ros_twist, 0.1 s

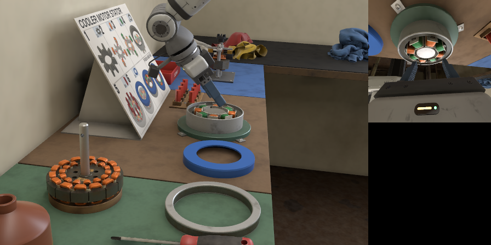R 514 -270 81, -58 -16 -80, 26 -97 0, 66. Camera 581 747 382, 1 -94 -34, -100 -2 5

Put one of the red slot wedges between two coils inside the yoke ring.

twist: {linear: {x: 0.049, y: -0.131, z: -0.006}, angular: {x: 0.11, y: -0.70, z: -0.39}}
gripper: {position: 0.030}
